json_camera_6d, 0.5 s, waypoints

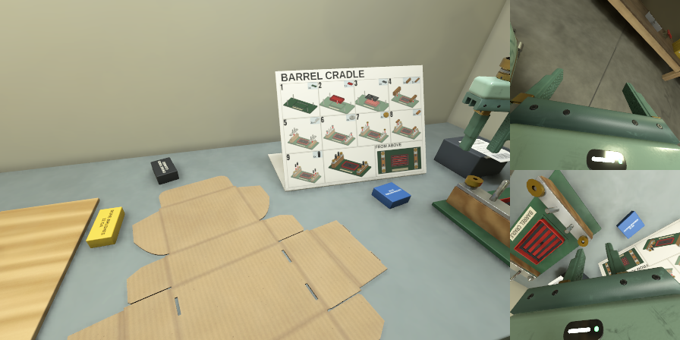R 442 -50 453, 1 83 56, -98 -10 16, 38. L -285 941 136, 29 88 -38, -82 2 -57, 110. Base. Head -14 34. Camera 1237, 0 -83 -56
{"right": {"position": [0.442, -0.050, 0.453], "rotation": [-0.188, 0.556, -0.810, -0.982, -0.102, 0.158], "gripper": 0.038}, "left": {"position": [-0.285, 0.941, 0.136], "rotation": [0.498, -0.479, -0.723, -0.818, 0.018, -0.575], "gripper": 0.110}, "base": [0.000, 0.000, 0.000], "head": [-0.248, 0.599]}

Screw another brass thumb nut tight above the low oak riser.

{"right": {"position": [0.340, -0.052, 0.452], "rotation": [0.541, 0.476, -0.694, -0.841, 0.307, -0.445], "gripper": 0.038}, "left": {"position": [-0.285, 0.941, 0.136], "rotation": [0.497, -0.479, -0.724, -0.819, 0.018, -0.574], "gripper": 0.110}, "base": [0.000, 0.000, 0.000], "head": [-0.248, 0.599]}
